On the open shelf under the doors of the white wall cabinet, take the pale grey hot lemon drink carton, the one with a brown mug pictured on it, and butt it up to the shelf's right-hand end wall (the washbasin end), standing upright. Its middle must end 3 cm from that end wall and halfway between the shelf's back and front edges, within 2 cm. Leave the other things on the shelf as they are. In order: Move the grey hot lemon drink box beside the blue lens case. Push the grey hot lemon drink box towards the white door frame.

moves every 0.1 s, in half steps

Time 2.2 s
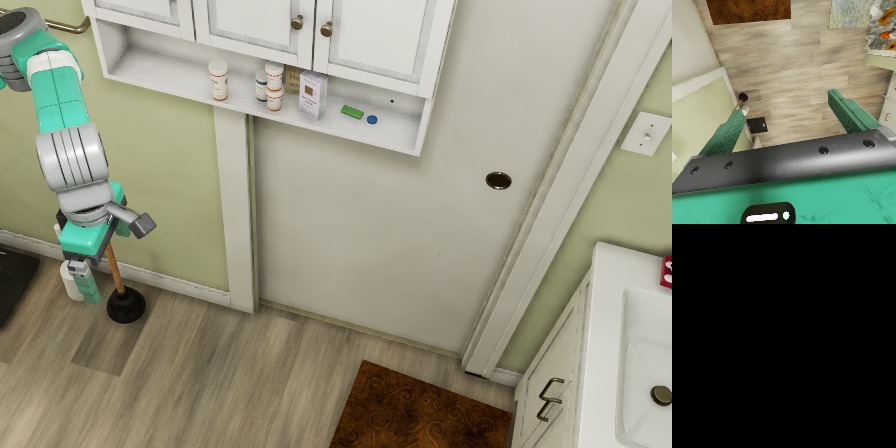C553 R429739403502600497482498402110e389705478

hold
B500497500
B500489500
B500478500
B500466500
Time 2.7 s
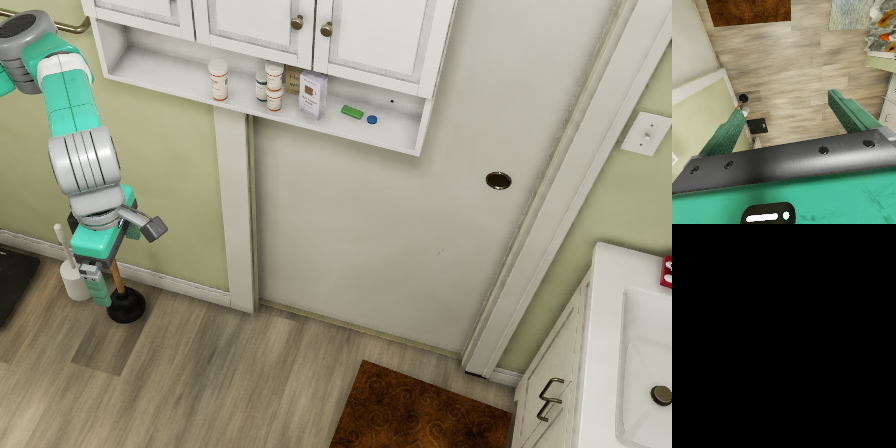C553 R434739401502600497482498402110e393705477

B501455500
B501446500
B500440500
B500434500
B501432500
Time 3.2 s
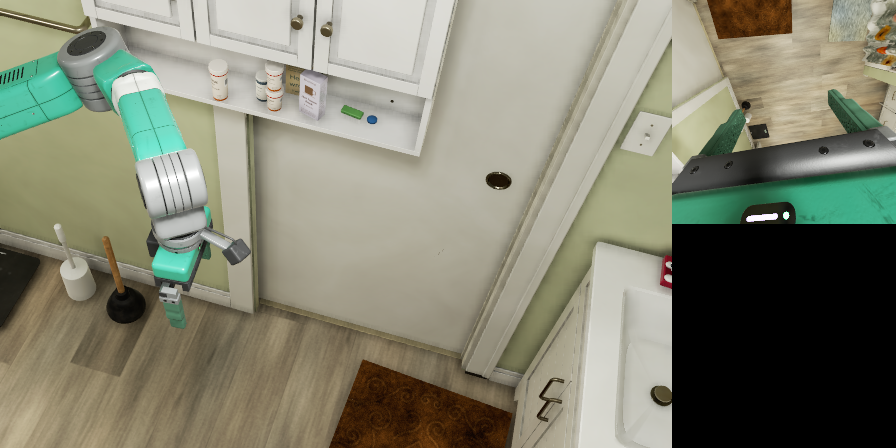C553 R463739393502600497482498402110e420705469

B501431500
B501432500
B501434500
B500438500
B500446500
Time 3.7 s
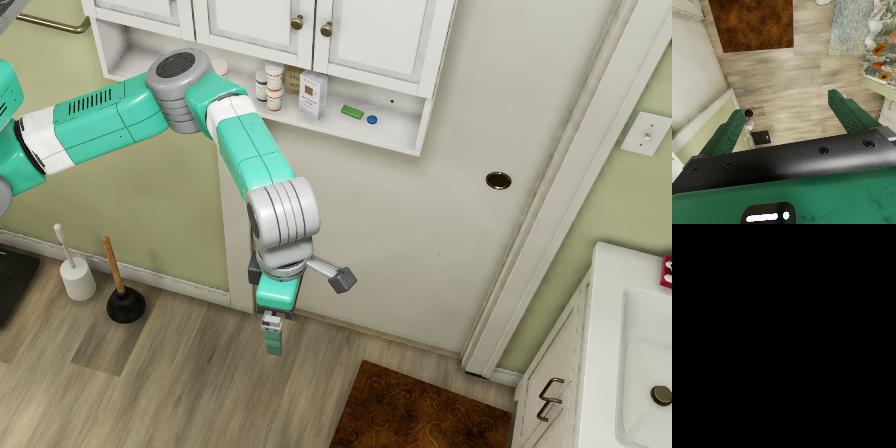C553 R497739384502600497482498402110e454705460

B501454500
B501464500
B500473500
B500485500
hold
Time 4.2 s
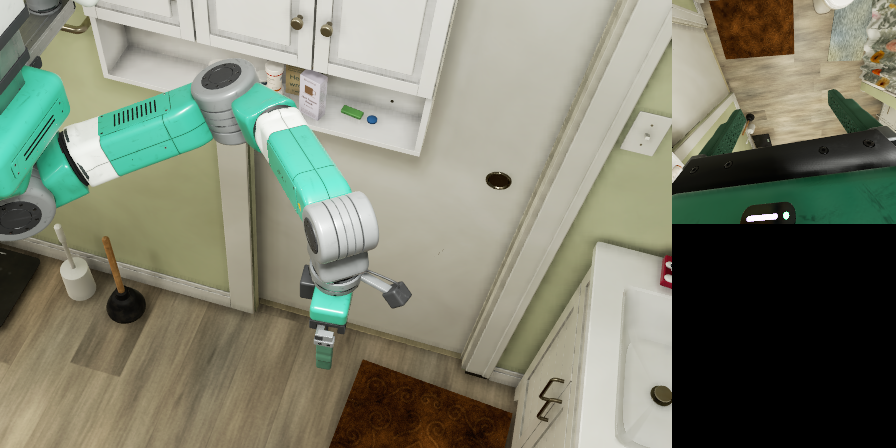C553 R511739381502600497482498402110e471705456

hold
hold
hold
hold
R499514538505490491460
R499530578507482483460
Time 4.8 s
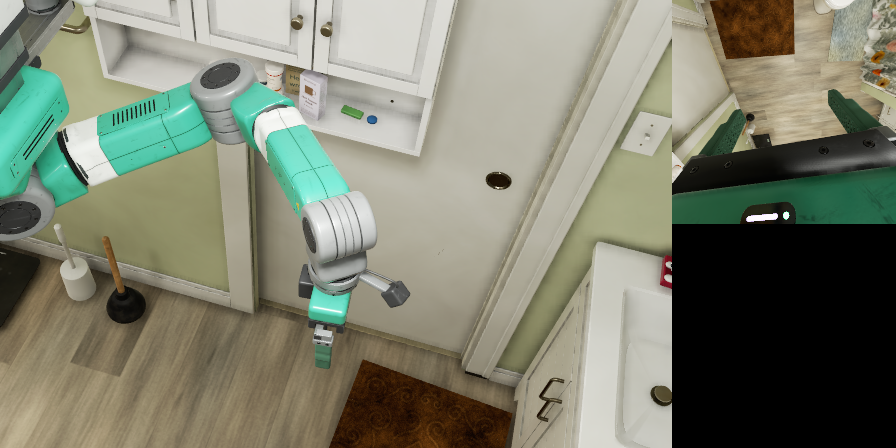C553 R510740382504600498483499401110e470705457

R499542610510474478460e458504598
R497544614511472476479
R497544618512472475500
R494544619514474476500
R494542619514474476500e440504581
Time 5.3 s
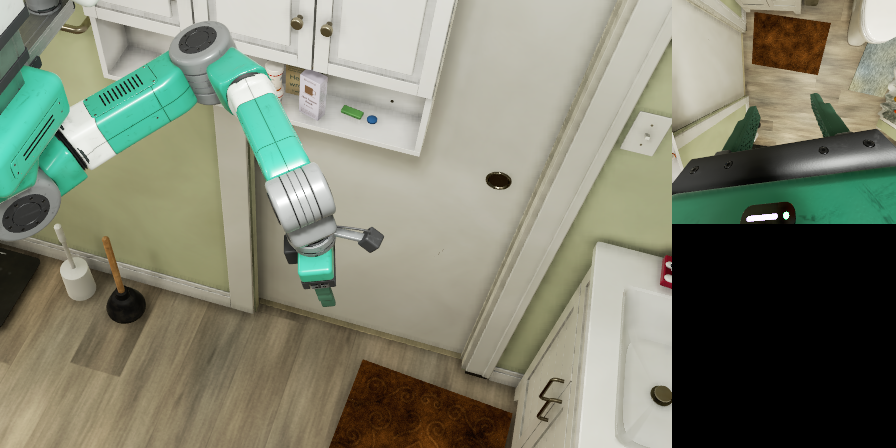C553 R510750409523597510506509401068e458707480

R493542616513474477500e435500576
R492542618513474477500e433504572
R492542618514474476500
R492542618514476476500
R492542618516476477500
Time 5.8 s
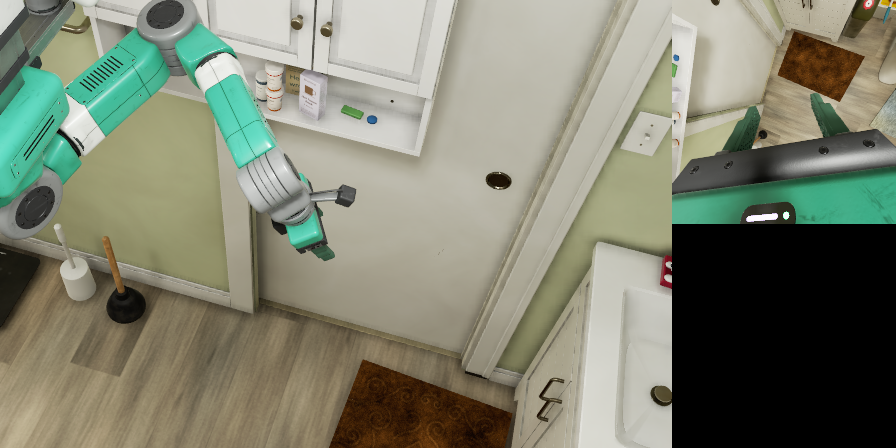C553 R508760437537589527529516406068e442709497

R491542620516476477500
R491542620516478477500
R489542619514478476500e428514544
R489540616514480476500
R489540619515480474500
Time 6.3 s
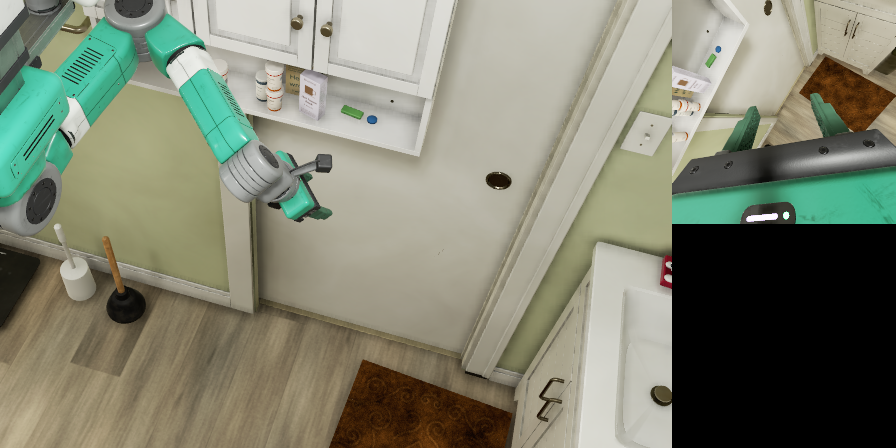C553 R505771466547576544549519415068e426714508

R489540619517480475500
R489540616517482475500
R488540618515482474500
R488540618515482474500
R488538618515482474500
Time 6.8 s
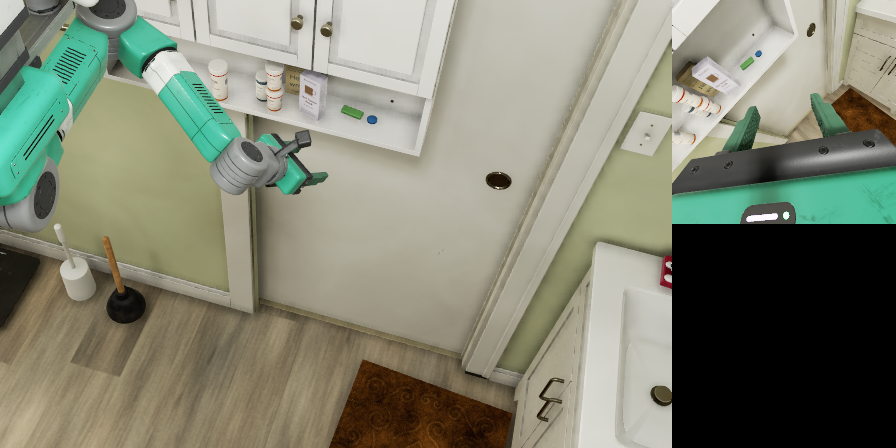C553 R502780494553559561566517426068e410721514

R489538616515484474500
R486538617515484474500
R488538618515486474500
R488538618513486473500
R487538619513486473500e462544501
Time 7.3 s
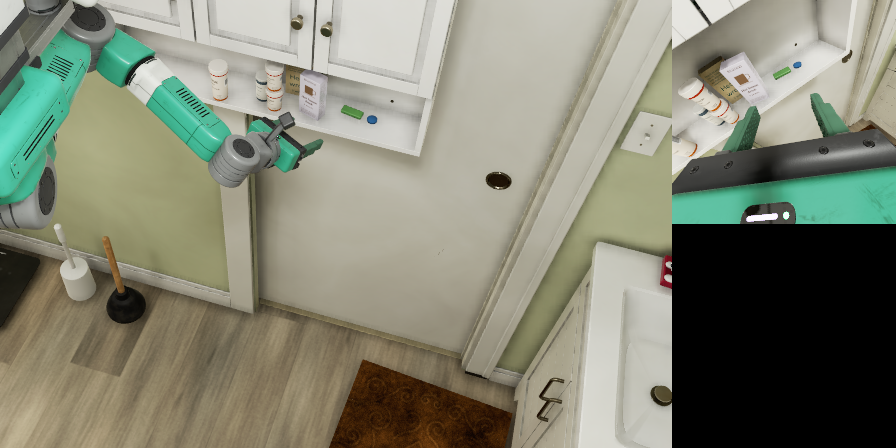C553 R499788519555542573576511436068e397732517

R485538614513486473500
R487534603512488475500
R488528585510490478500
R495516553507494488500
hold
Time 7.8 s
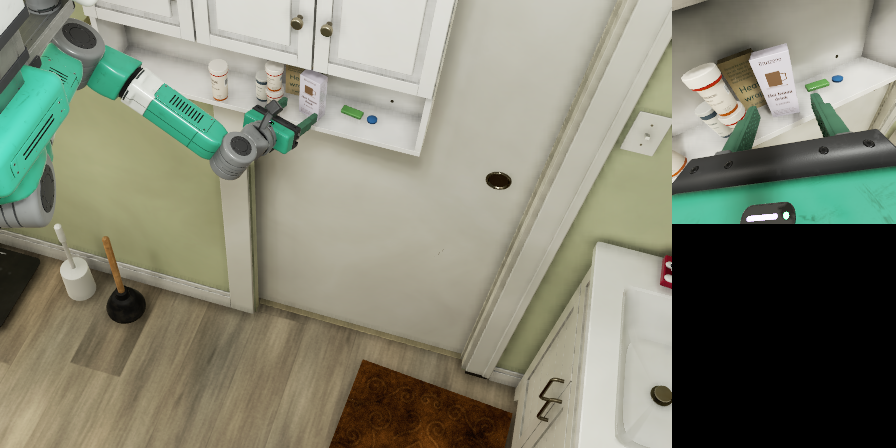C553 R496796543554524581583500445068e391742516

hold
R500500500
hold
R506502513
R516508532
R524512546
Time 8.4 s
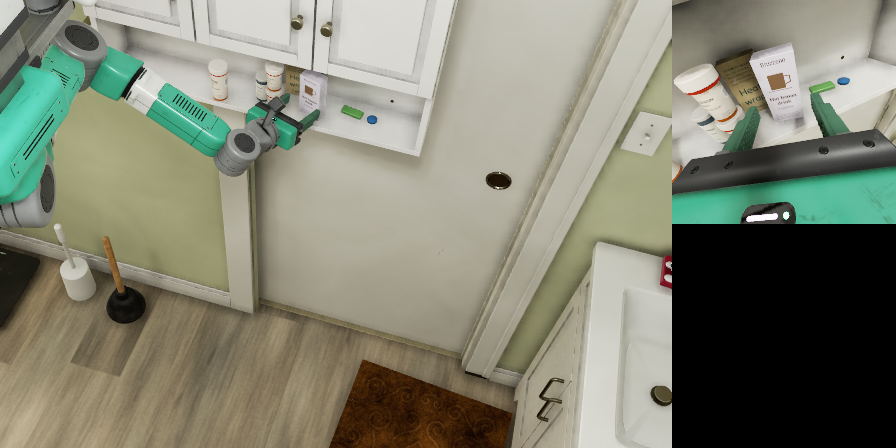C553 R497797547553523582584500445068e392742516

R526512547
R526510543
R525510537
R519508527
hold
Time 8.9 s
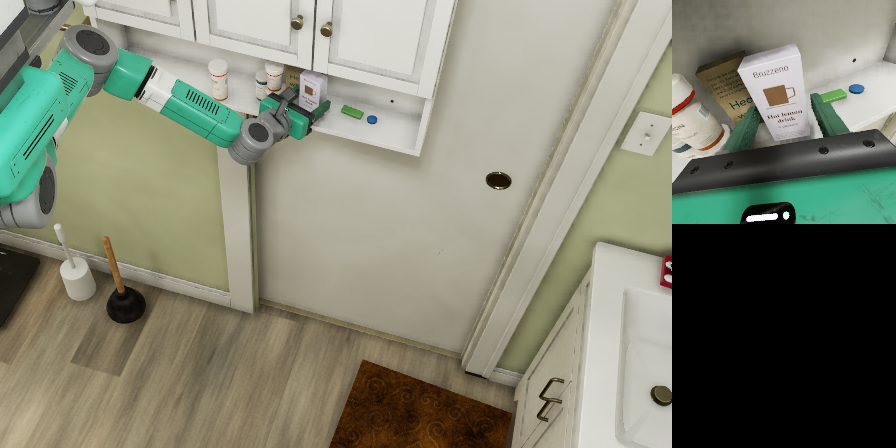C553 R503800557553523582584500445068e396744515

hold
hold
R500500500500500500478
hold
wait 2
R500494500
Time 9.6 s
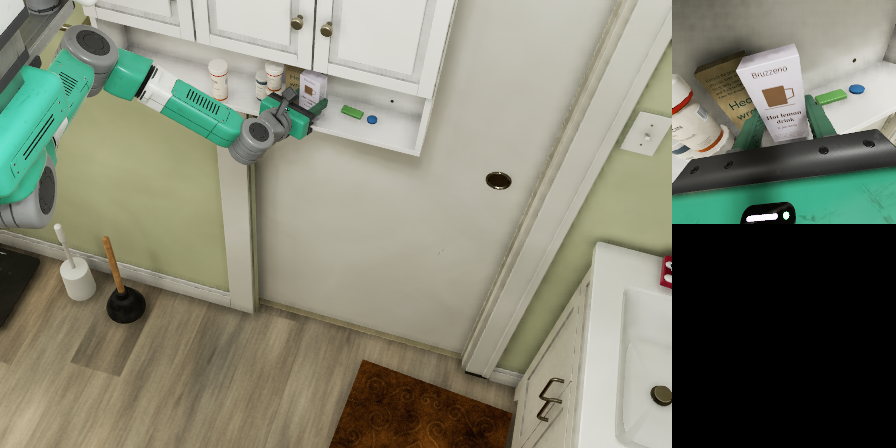C553 R503800557553523582584500445051e397744515

R500486500e501484503
R499476502
R500472500
R500474500
hold
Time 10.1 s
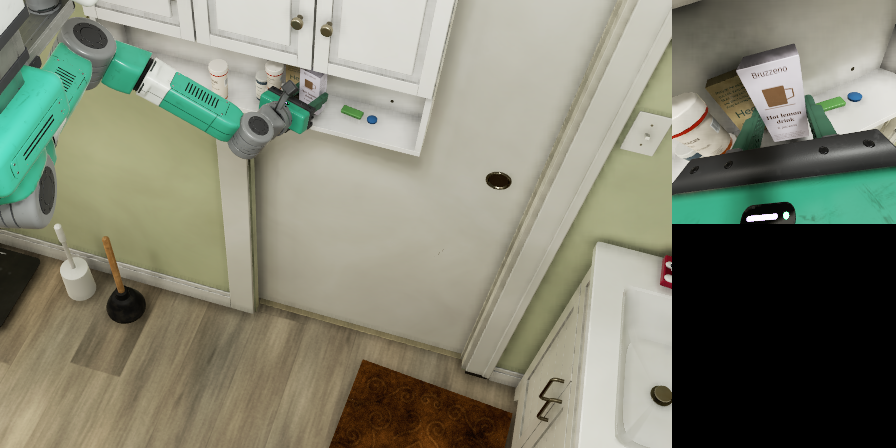C553 R503795557553523581584500445051e396740516

hold
hold
R532500493501496498500
R564500489501490498500
R596498481500484500500
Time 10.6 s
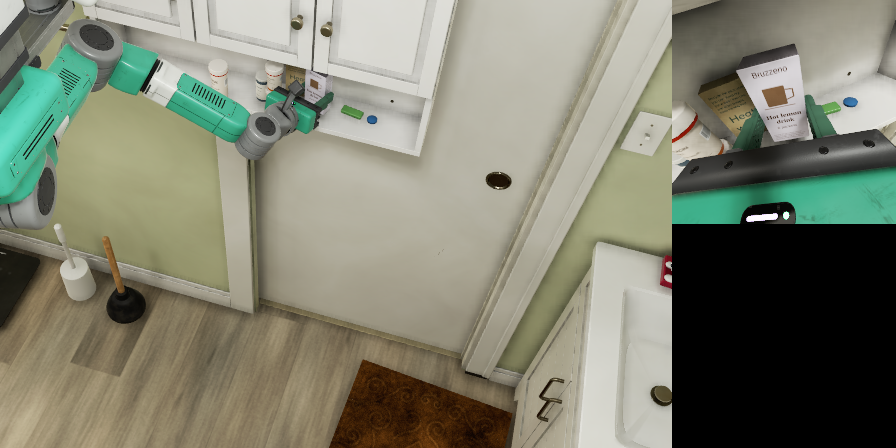C553 R508795557552522583585500447051e402742515

R604500479500482500500
R611500476500482500500e631522453
R609502475500482500500e631522441
R609500475500480500500e634520427
R607502474498482499500
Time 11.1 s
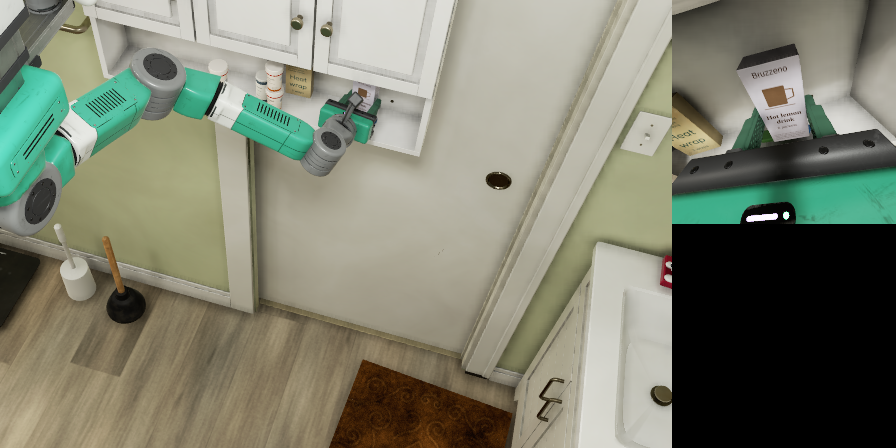C553 R531795553540522589591500459051e432748503

R594502478500484500500
R574508483500488500500
R553514489
R537522491
R524524495
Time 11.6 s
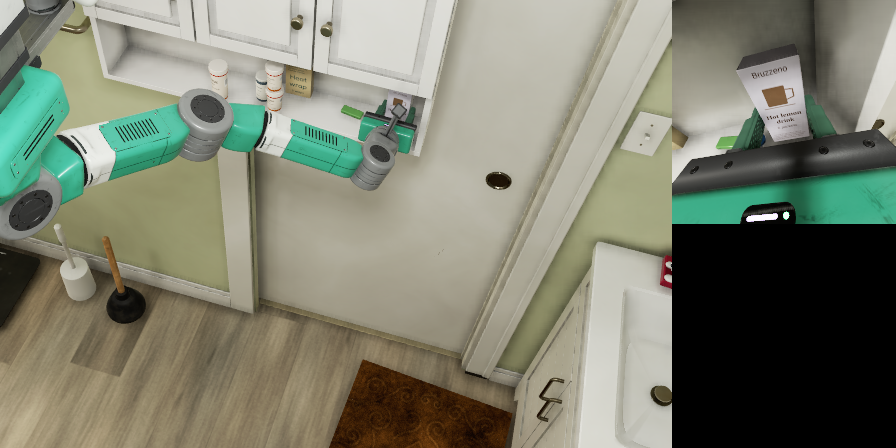C553 R550797549531522593595499469051e452753485

R511520497500500500510
R504512500
hold
hold
R498500499500502500500
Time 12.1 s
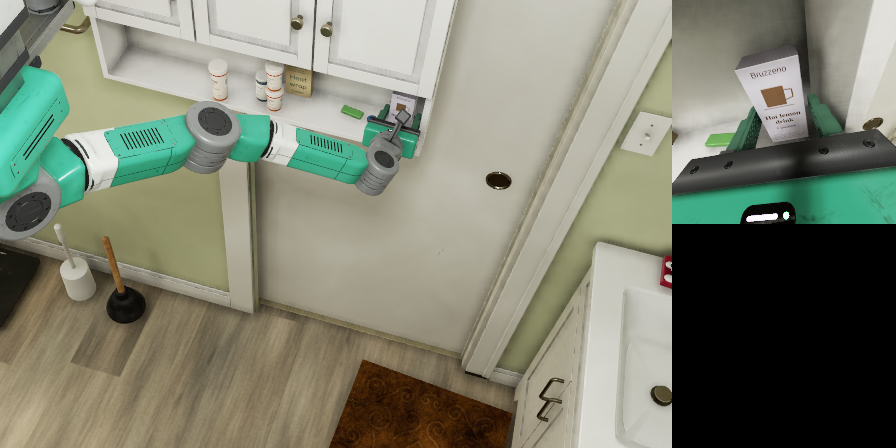C553 R552800549531522593595499469061e455755482

R498500492500516500500
R497500482500532500500
R493500480500542500500
R492500482500544500500
R494500487500546500500e431474564
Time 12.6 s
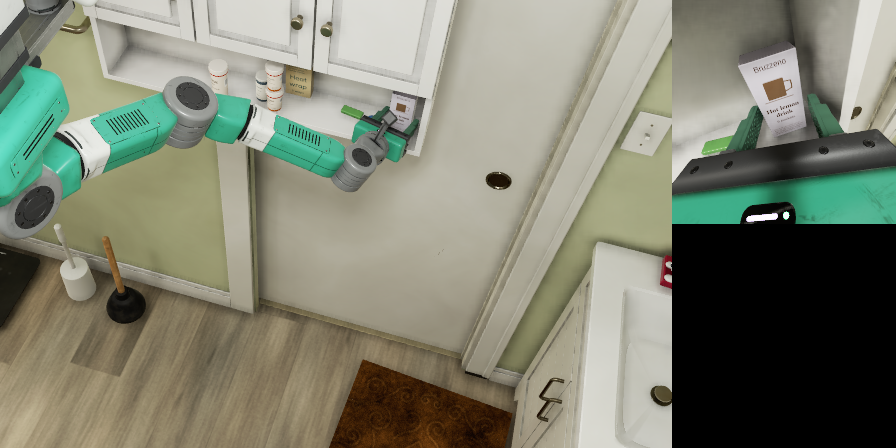C553 R551800545551522583585499448061e442752495

R496498491500544500484
R500500496500538500500
R503500499500528500500
R510502499500516500500
R515500497
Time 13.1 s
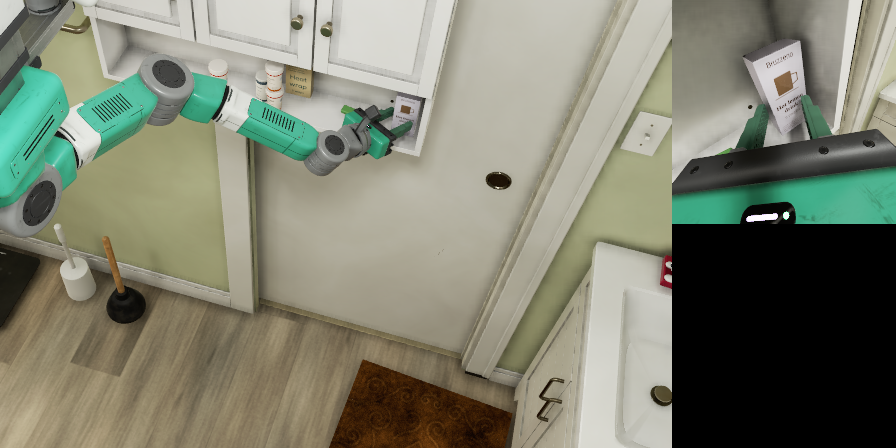C553 R551800544571522567569500427045e432748503

R517500494
R512500495
R500498496
R490496490
R471490474
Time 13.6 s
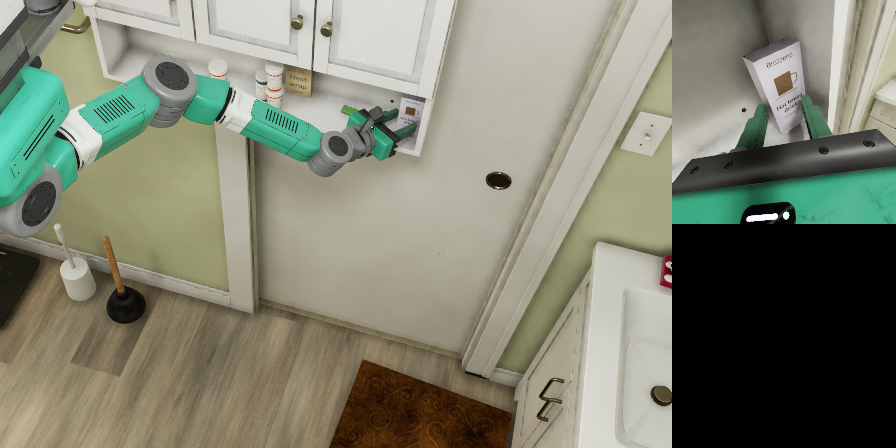C553 R553800542572522566568499427045e433748503

R453486457
R435480440
R428478433500500500535e443478532
R429478436e450478527
R441480445e461482519
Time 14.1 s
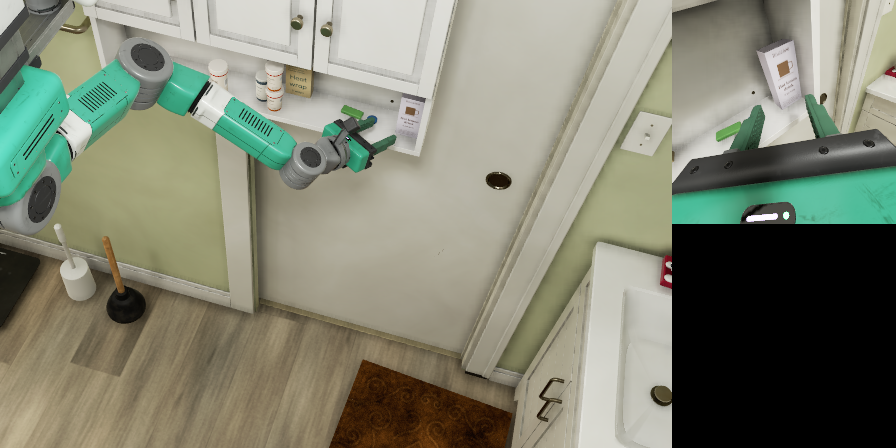C553 R539795529572522566568499427066e421744509

R462488466
hold
hold
hold
hold
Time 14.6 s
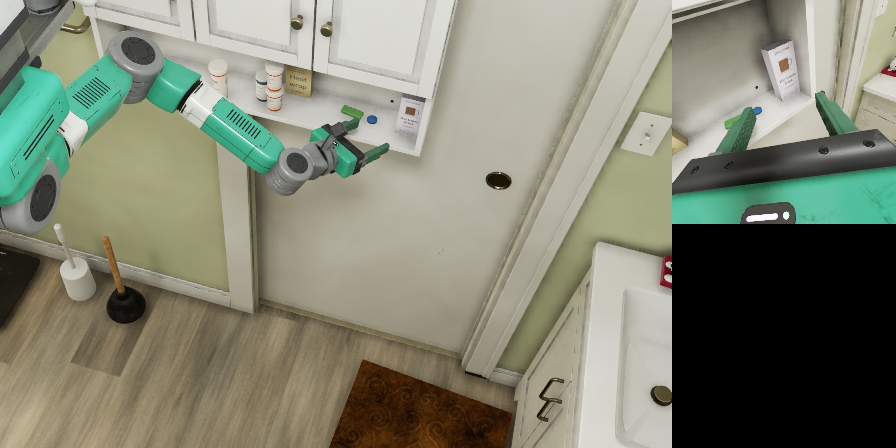C553 R534794525572522566568499427080e418743511

hold
hold
hold
hold
hold
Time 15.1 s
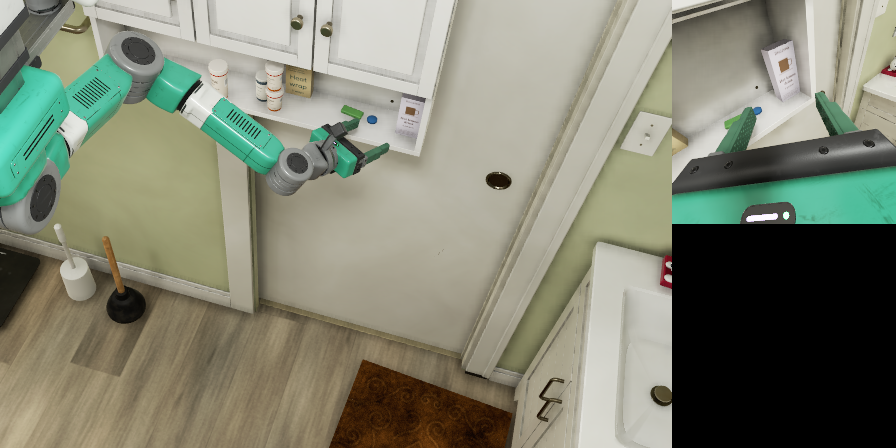C553 R534794525572522566568499427080e418743511

done
